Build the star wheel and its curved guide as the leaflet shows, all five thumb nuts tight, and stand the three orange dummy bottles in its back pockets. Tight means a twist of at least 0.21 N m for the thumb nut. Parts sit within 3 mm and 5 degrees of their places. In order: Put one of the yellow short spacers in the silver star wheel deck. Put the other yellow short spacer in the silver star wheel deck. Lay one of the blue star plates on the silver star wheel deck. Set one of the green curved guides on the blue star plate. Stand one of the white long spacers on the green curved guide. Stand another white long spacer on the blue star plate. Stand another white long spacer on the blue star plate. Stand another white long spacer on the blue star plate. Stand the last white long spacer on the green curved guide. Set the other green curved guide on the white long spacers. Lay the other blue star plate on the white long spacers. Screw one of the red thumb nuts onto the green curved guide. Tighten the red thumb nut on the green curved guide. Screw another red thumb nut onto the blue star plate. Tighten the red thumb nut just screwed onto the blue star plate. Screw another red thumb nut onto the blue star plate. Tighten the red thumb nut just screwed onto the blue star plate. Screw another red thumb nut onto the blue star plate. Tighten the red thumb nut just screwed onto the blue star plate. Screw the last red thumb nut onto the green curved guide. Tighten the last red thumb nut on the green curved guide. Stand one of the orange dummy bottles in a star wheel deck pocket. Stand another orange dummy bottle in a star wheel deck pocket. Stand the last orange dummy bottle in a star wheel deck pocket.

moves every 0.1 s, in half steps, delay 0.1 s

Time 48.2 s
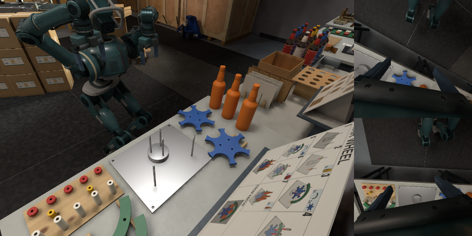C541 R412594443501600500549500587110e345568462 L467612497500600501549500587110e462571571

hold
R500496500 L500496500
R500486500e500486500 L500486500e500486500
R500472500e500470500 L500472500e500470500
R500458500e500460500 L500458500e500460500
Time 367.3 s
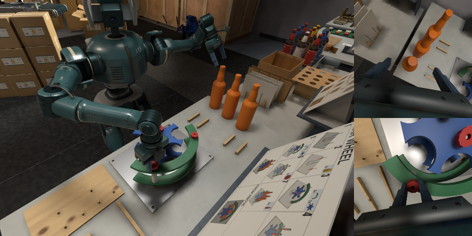C541 R484647350500600500570500571029e411588366 L565609495545585473449500414110e532611567

R500500500500582500500
R500500500500602500500
R500500500500606500500
R500500500500606500500
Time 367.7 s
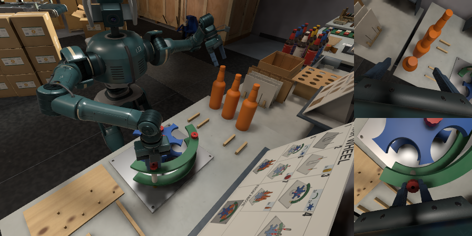C541 R484647350500600500598500518029e411586366 L565609495545585473449500414110e532610567

R500500500500604500500
R500500500500604502500
R500500500500606502500
R500500500500606502500e503486504
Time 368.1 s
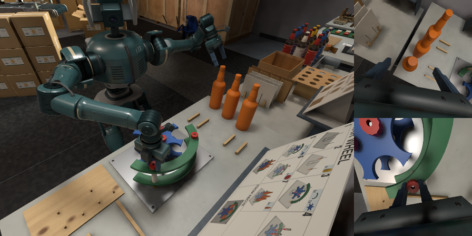C541 R484647350500600500583500444029e411585366 L565609495545585473449500414110e532610567

R500500500500606502500
R500502500500606502500
R500502500500604502500
R500502500500604502500
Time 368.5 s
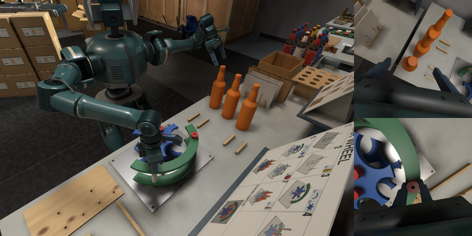C541 R484647350501600500528500404029e411583367 L565609495545585473449500414110e532610567

R500502500500606502500
R500502500500606502500e505486505
R500502500500606502500
R500502500500606502500
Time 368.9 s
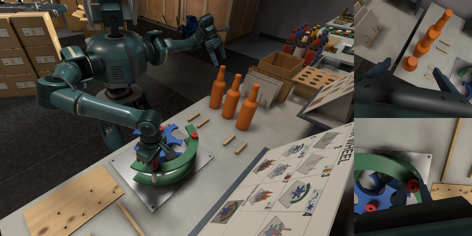C541 R484647350501600500444500417029e412581367 L565609495545585473449500414110e532610567

R500502500500606502500
R500502500500606502500
R500502500500606502500e507486507
R500502500500604502500
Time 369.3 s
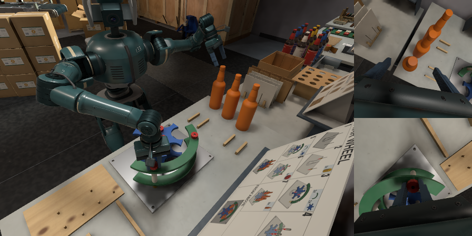C541 R484647350501600500402501481029e412579368 L565609495545585473449500414110e532610567

R500502500500604502500
R500502500500606502500
R500502500500606502500
R500502500500606502500e509484509
